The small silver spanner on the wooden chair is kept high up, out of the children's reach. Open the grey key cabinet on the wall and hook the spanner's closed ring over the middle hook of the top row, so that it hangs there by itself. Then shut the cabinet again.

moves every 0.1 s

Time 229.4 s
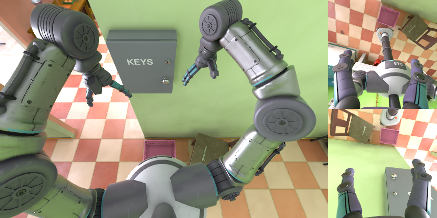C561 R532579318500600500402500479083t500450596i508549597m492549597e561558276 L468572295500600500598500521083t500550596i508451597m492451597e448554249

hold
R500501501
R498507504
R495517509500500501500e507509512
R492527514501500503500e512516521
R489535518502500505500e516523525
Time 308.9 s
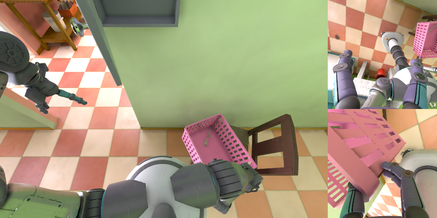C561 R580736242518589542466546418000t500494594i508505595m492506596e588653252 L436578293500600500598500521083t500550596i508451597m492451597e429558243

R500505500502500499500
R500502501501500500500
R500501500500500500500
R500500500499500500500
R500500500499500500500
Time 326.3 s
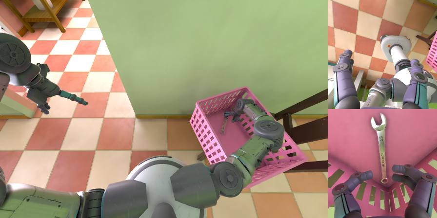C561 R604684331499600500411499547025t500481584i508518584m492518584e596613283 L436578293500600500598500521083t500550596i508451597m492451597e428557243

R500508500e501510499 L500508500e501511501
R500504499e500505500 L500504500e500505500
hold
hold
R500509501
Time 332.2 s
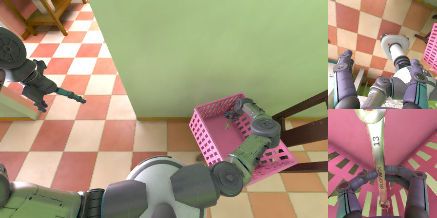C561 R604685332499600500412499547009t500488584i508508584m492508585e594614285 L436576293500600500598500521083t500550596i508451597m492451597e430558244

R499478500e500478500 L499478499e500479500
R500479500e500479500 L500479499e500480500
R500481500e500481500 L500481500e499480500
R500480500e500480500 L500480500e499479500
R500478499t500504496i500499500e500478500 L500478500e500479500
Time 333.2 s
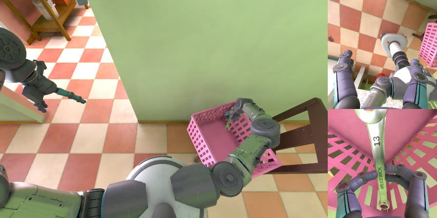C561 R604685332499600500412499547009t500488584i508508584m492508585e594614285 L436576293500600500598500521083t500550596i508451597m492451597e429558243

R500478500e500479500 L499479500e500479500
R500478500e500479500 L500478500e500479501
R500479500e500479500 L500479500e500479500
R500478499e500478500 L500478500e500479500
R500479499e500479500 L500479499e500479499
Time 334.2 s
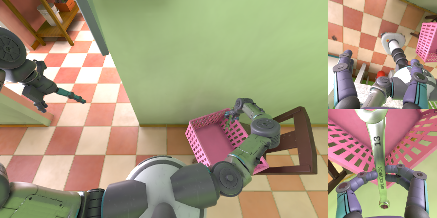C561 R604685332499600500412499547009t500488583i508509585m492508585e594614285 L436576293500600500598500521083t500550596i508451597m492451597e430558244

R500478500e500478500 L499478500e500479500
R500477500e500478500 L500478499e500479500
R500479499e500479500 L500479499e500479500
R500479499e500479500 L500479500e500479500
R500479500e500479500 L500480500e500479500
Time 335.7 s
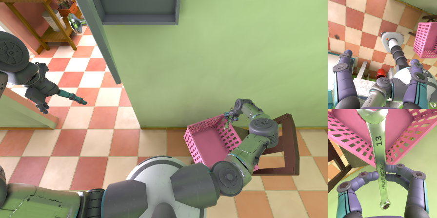C561 R604687332500600500412499547007t500490582i508509586m492508586e594615286 L436578293500600500598500521083t500550596i508451597m492451597e429558243

R500500500
R500507500i500490493m500490493
R499513500t500506497i500491493
R500516499t500506498i500491494
R500515499t500505498m500491494
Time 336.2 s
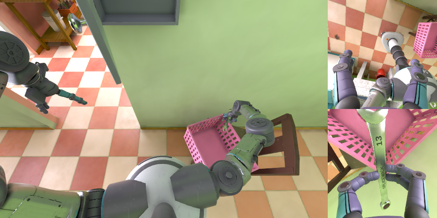C561 R604691332500600500412499547007t500490582i508509586m492509586e592618287 L436578293500600500598500521083t500550596i508451597m492451597e429558243

R500509500
R500503500t500504499i500492494
Rm500492494
hold
R500499500
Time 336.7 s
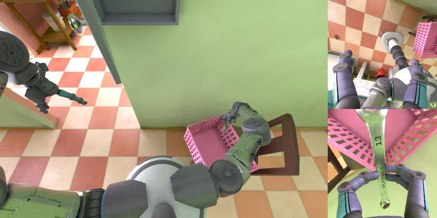C561 R604694332500600500412499547007t500490583i508508586m492508586e591620288 L436578293500600500598500521083t500550596i508451597m492451597e429558243

Rt500504499
R500500500 L500501500
R500503500 L500503500
R500506500e500507500 L500506500e500507500
R500510500e502511499 L499510500e501513501
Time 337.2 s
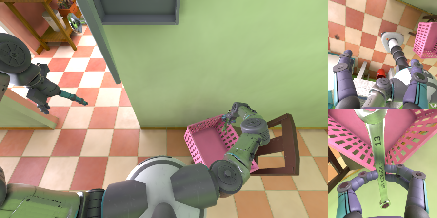C561 R604695332500600500411499547008t500489584i508508586m492508586e590620288 L436578293500600500598500521083t500550596i508451597m492451597e428558243

R500514500e501515499 L500514500e501516501
R500517500e500517500 L500517499e500518500
R500520500i500494496m500494496e500520500 L500521499e500520499
R500523500e499523501 L500524500e499522499
R500525500e498524501 L500525500e498522499
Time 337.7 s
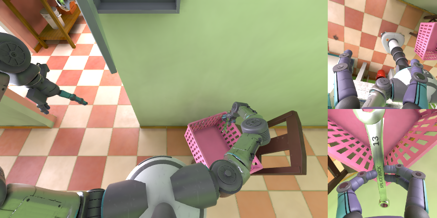C561 R604695332499600500412499547009t500487586i508507584m492507584e590620289 L436579293500600500598500521083t500550596i508451597m492451597e428558243

R500524500e499523501 L500524500e499521499
R500521500t500507495i500495497e500521500 L500521499e500521499
R500521500e500521500 L500521499e500521500
R500521500e500521500 L500521500e500521500
R500519500e501520499 L500520500e500521500
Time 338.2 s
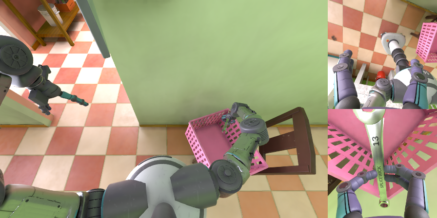C561 R604696332500600500411499547009t500487585i508507584m492507584e590621289 L436579293500600500598500521083t500550596i508451597m492451597e428559242

R500519500e501520499 L500520500e500521500
R500521499e500521500 L499521500e500521500
R500520500e500520500 L499520500e500521500
R500520500e500521500 L500521499e500521500
R500520500e500521500 L500521499e500521500
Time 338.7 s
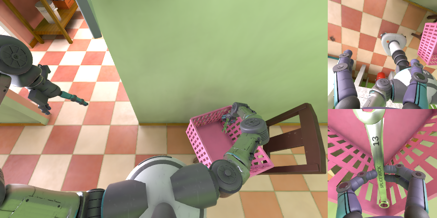C561 R604696332499600500412499547009t500487585i508507584m492507584e590621289 L436580293500600500598500521083t500550596i508451597m492451597e428559242

R500521500e500521500 L500521500e500521500
R500521500e500521500 L500520500e500521500
R500520500t500508495i500496498m500495498e501520500 L500520500e500521500
R500520500e500521500 L500521500e500521500
R500520500e500520500 L500520500e500521500
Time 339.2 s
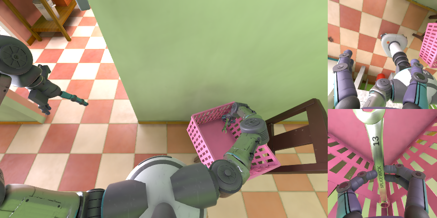C561 R604696332500600500412499547009t500488585i508507585m492507585e590621289 L436580293500600500598500521083t500550596i508451597m492451597e428559242

R500519500e501520500 L500519499e500520500
R500520500e500520500 L500520499e500520499
R500520499e500520500 L500520500e500520500
R500518500e501519499 L500519500e500520501
R500519500e501520500 L500519500e500520500
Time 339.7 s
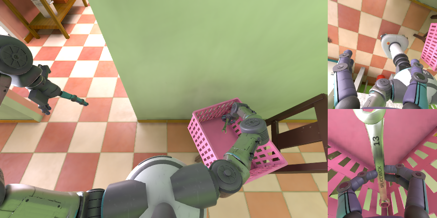C561 R604696332499600500412499547009t500488585i508508585m492507585e590621289 L436579293500600500598500521083t500550596i508451597m492451597e428559242

R500520500e500520500 L500520500e500520500
R500520500e500520500 L500521500e500520500
R500519500t500508494e500519500 L500520499e500520500
R500520500e500520500 L500520499e500520500
R500520500e500520500 L500520500e500520500
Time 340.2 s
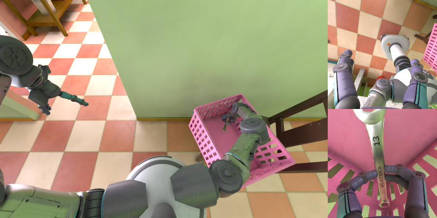C561 R604696332499600501412499547009t500488585i508508585m492508585e590621289 L436579293500600500598500521083t500550596i508451597m492451597e428559242

R500519500e500520500 L500519500e500520500
R500519500e501519500 L500519500e500520500
R500519499e501519500 L500519500e501520500
R500519500e501519499 L500519500e501520500
R500517500e502518499 L500517499e501520501
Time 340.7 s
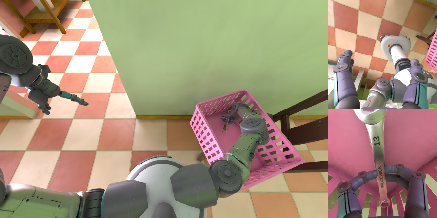C561 R604696332499600501412499547008t500488585i508508585m492508585e590621289 L436579293500600500598500521083t500550596i508451597m492451597e428558243

R500513500e503516498 L500514500e502519502
R500509500e502511498 L500510500e502514502
R500506500e500507500 L500506500e500507500
Le499502500
hold
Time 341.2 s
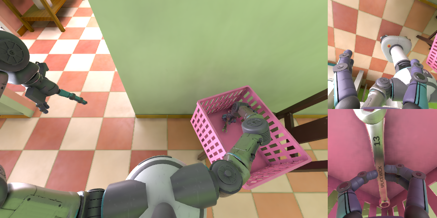C561 R604694332500600500412499547008t500488585i508508585m492508585e591620288 L436578293500600500598500521083t500550596i508451597m492451597e429558243

hold
R500499500 L499499499
R500494500e500494500 L499495499e500494499
R500487500e500487500 L500488500e500487500
R500481499e500481500 L500481500e500481500
R500477499e501477499 L500476500e501478501
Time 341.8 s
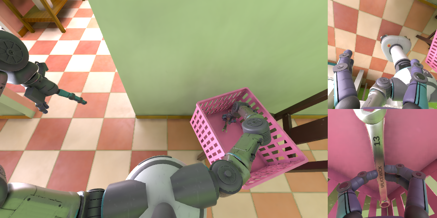C561 R604694332499600500411499547008t500488585i508508585m492508585e591620288 L436577293500600500598500521083t500550596i508451597m492451597e429558243

R500473500e502475499 L500473500e503477502
R500474500e502476499 L500475500e502478501
R500477500e501478500 L500478500e500479500
R500479500e500479500 L500479500e499479500
R500480500e500479500 L500480500e499479499
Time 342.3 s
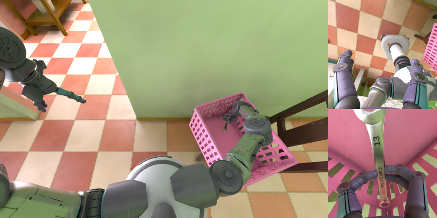C561 R604692332499600500412499547008t500488585i508508585m492508585e591619288 L436576293500600500598500521083t500550596i508451597m492451597e430558244

R500478499e500478500 L500478499e500479500
R500478499e500478500 L500478499e500479500
R500480500e500480500 L500480500e500479499
R500479500e500480500 L500480500e500479500
R499479500e500479500 L500479500e500479500
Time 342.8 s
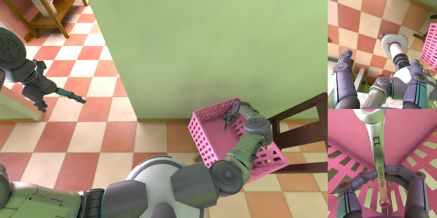C561 R604692332499600500412499547008t500488585i508508585m492508585e591619288 L436576293500600500598500521083t500550596i508451597m492451597e430558244

R500479500e500479500 L499479500e500479500
R500482500e498481501 L499483500e498480499
R500488500e497486502 L500488500e496483497
R500494500
R500498500
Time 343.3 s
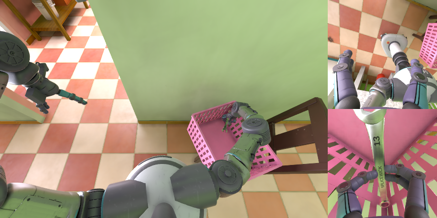C561 R604694332500600500412499547008t500488585i508508585m492508585e591620288 L436578293500600500598500521083t500550596i508451597m492451597e429558243

hold
Rt500508493i500496498 L500499499
hold
hold
R500497500 L500497500
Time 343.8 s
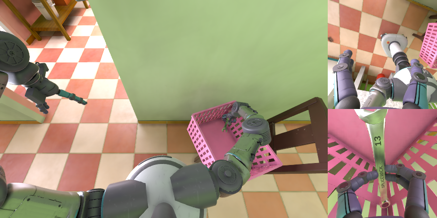C561 R604694332499600500412499547008t500489584i508508586m492508586e591620288 L436578293500600500598500521083t500550596i508451597m492451597e429558243

R500493500e500493500 L500492500e500493500
R500487500t500506497i500494497m500493496e499487501 L500487500e499486499
R500482500e499482501 L500483500e499481499
R500479499e500479500 L500479500e501479500
R500474500e502475499 L500475500e502478501
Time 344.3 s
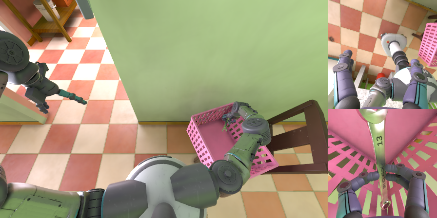C561 R604694332500600500412499547007t500490582i508509586m492509586e591620288 L436577293500600500598500521083t500550596i508451597m492451597e429558243

R500473500e502475498 L500474499e502478502
R500476500t500504498i500493495m500492494e501478499 L500477499e501479501
R499479500e500479500 L500479500e500480500
R500479500e500479500 L500479500e500479500
R500478500t500504499e500479500 L499478500e500479500
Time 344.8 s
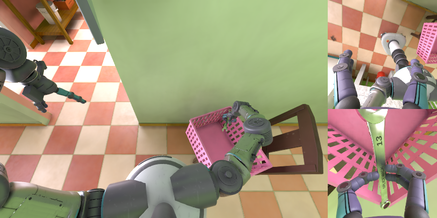C561 R604692332500600500412499547007t500490582i508509586m492508586e591619288 L436576293500600500598500521083t500550596i508451597m492451597e429558244

R500478499e501478499 L500478500e501479500
R500479499e500479500 L500479500e500479500
R500479500e500479500 L500479499e499479499
R500478500e500479500 L500478499e500479500
R500479500e500480500 L500480500e500479500
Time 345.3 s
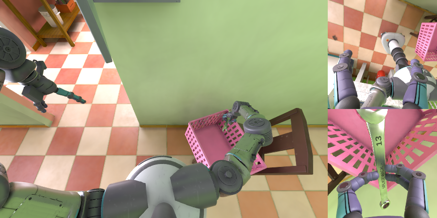C561 R604692332500600500412499547007t500490582i508508586m492508586e591619288 L436576293500600500598500521083t500550596i508451597m492451597e430558244

R500480500e500480500 L500480500e500479500
R499479500t500504500i500493495m500492494e500479500 L499479500e500479500
R500478500e500478500 L499478499e500479500
R500479500e500479500 L500479499e500479500
R500480500e500480500 L500480500e500480500
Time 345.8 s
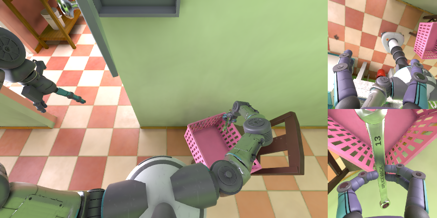C561 R604692332500600500412499547008t500489584i508508586m492508586e591619288 L436576293500600500598500521083t500550596i508451597m492451597e430558243

R500479499e500479500 L500480500e500480500
R500478500e500479500 L500479500e500480500
R500480500e500480500 L500480500e499480500
R500483500e498483501 L500483500e498480499
R500488500t500507496i500495497m500494496e498486502 L500488499e497483497
